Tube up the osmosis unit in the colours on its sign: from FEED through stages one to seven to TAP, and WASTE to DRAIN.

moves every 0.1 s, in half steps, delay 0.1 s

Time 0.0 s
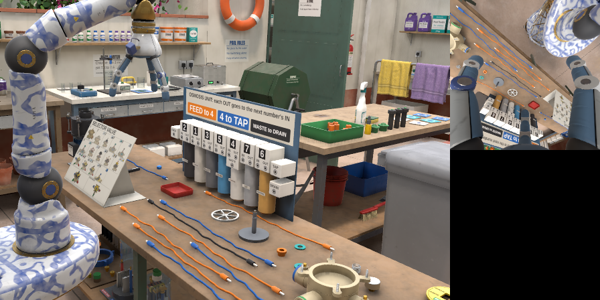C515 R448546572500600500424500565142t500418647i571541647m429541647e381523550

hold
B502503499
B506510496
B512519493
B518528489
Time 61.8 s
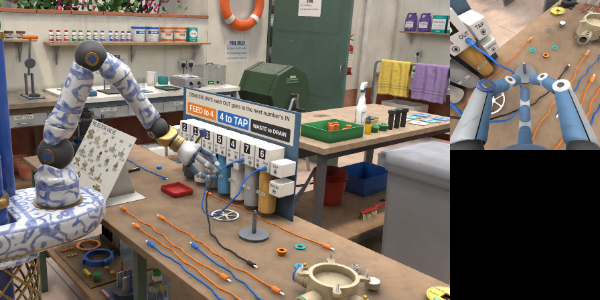C515 R497627648581556483450551430018t500483646i515508646m485508647e401531632

R529538430527550492500
R531540430527550492500
R533542430527550490500
R533542432527548488500
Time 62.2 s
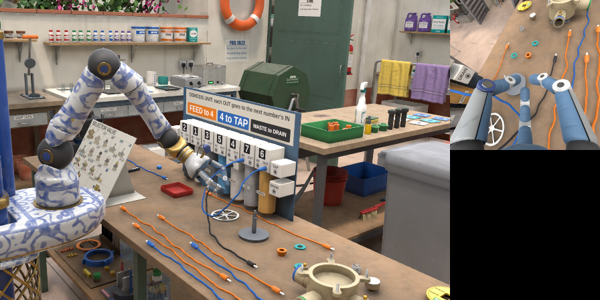C515 R503636632575558467433565464018t500483646i515508646m485508647e413538628

R533544434527548488500
R533546436525550486500
R533550438525550486500e556554474
R534554442523548484500
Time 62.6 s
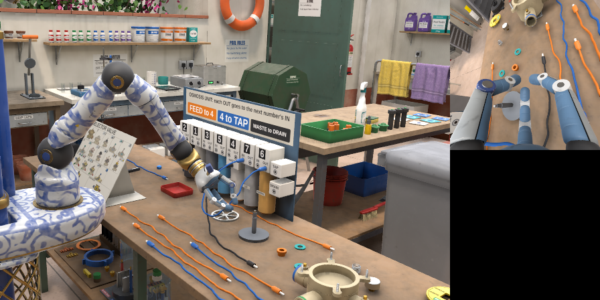C515 R510646618565559452434575503018t500483646i515508646m485508647e424548623

R534558444523548484500
R534562450521546484500
R529562458519540483500
R524558468515532485500
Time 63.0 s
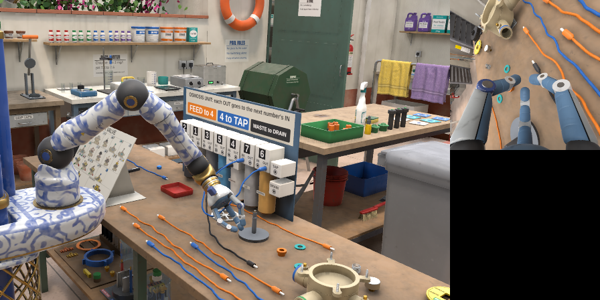C515 R517659606553561442450578537018t500483646i515508646m485508647e435562619

R518550479509522489500
R511540487504512494500
R507522492
hold
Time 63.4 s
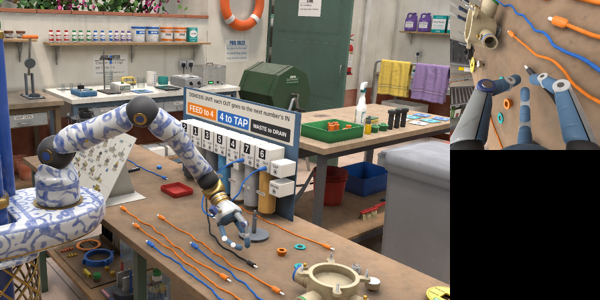C515 R520669602548562438461579548018t500483646i515508646m485508647e439570619

hold
hold
hold
R502512496500500498500
R504524494
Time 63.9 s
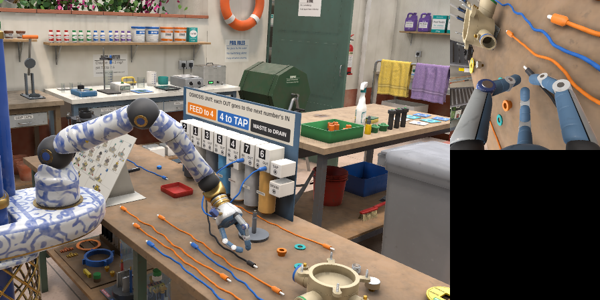C515 R521669601549562438461579548018t500483646i515508646m485508647e440570619

R507532492498500498500
R507532492498500498500
R505528492
R502522494500500498500
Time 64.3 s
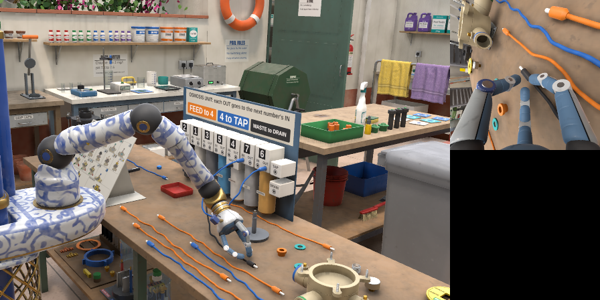C515 R522676600550560437463580547018t500483646i515508646m485508647e442576619

R502518498
R502514498t500502500i498499500m503499500
R502512498t500504500i496499500m504498500
R502512498i496500501
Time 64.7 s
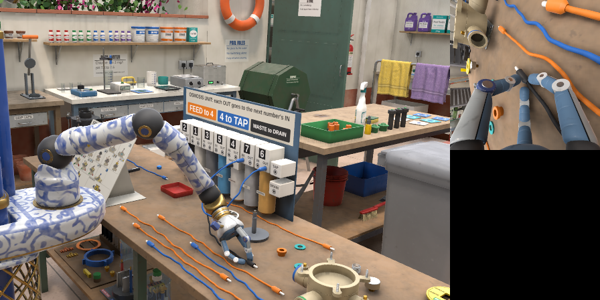C515 R522679599550560437463580547014t500484646i514505646m487505646e443578619

R500510500t500504500i496501501m504500501
R500506500t500499500i501504501m504501501
R500492498i501505501m504501501
R500474498m505500501
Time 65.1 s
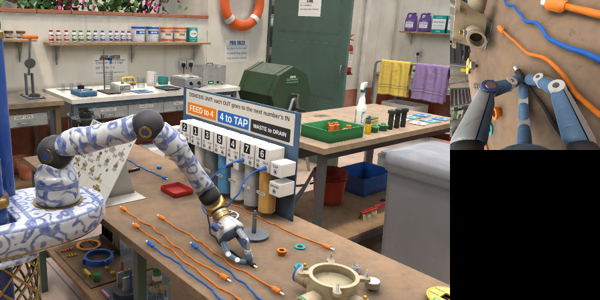C515 R523679599550560437463580547008t500486647i512503646m491502646e443578619

R500452500m506499500e485468491
R500438500m506497499
R500438498i498500499
R500442500t500503499i493497497m506496496
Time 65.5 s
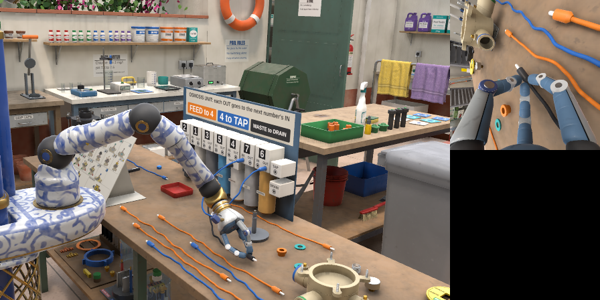C515 R523669599550560438463580547008t500485646i514507647m495503648e439570617

R498452500t500506498i490496496m509495494
R498464500
R500480500i491497496
hold
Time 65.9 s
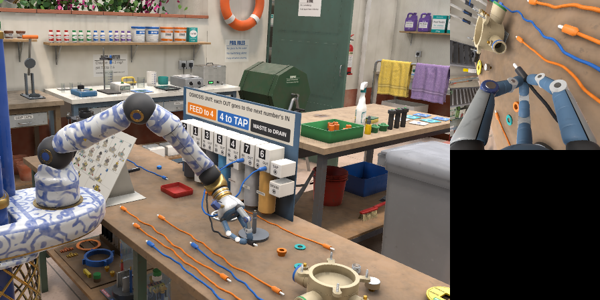C515 R522660599550560438463580547004t500489645i513505647m495501647e436565617

R502498500
hold
hold
hold
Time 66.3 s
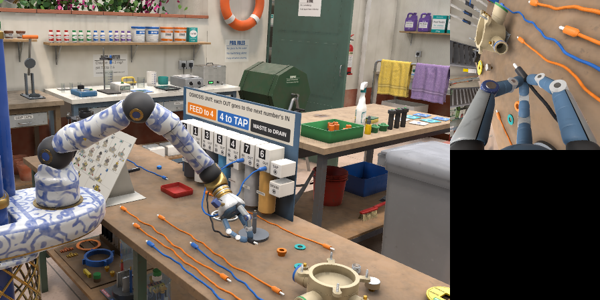C515 R523659599550560438463580547004t500489645i513505647m495501647e436565618

hold
R498492506500492500500
R497484516500482502500
R496476524502474502500
R498470530502468502500
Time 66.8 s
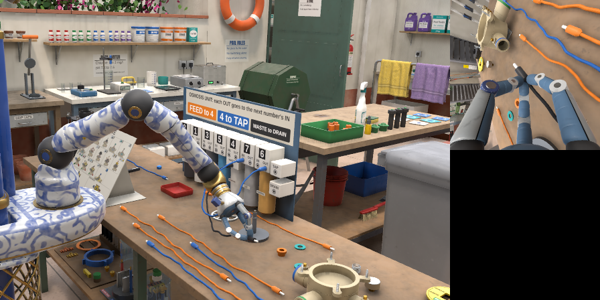C515 R522657601555560442459580544004t500489645i513505647m495501647e433561617

R497464536502462504500
R495460538504456504500
R497460540504454504500
R497462542502452504500
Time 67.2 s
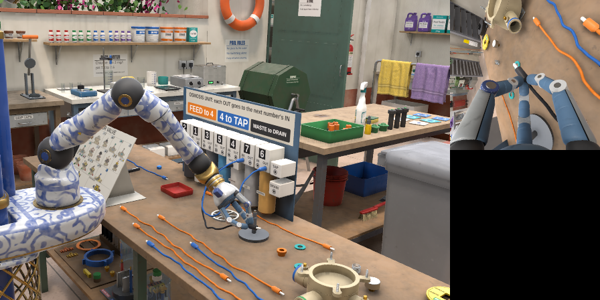C515 R522650609567563461446578531004t500489645i513505647m495501647e425551615

R501470546502452504500
R502478548502454504500
R506484551502454504500
R508490553500452504500
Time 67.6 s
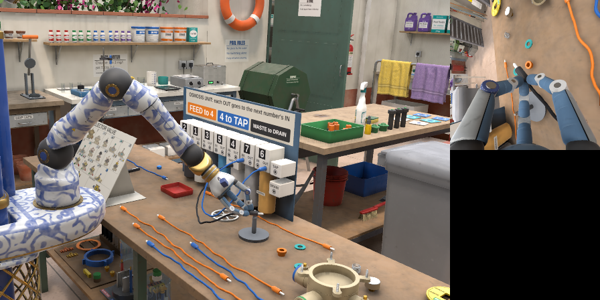C515 R522644620575565486436576512004t500489645i513505647m495501647e419546612

R508492551500452504500
R510492553500452504500
R510492553500454504500
R510492553500454504500
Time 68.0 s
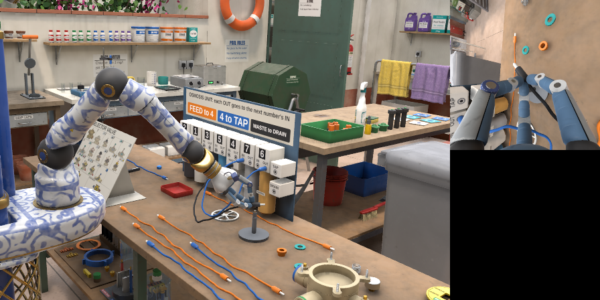C515 R524642632573567511434574488004t500489645i513505647m495501647e419547608

R512494555502452504500
R514494559502452504500
R521504570500456504500
R530512580500460504500
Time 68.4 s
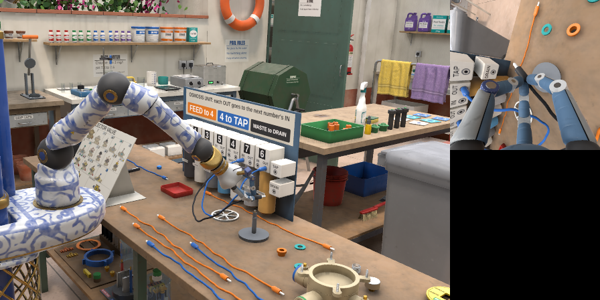C515 R526641645563570534439572466004t500489645i513505647m495501647e423552608

R534520579500468504500
R531522568500476502500
R524518554500484500500
R519512538500490500500
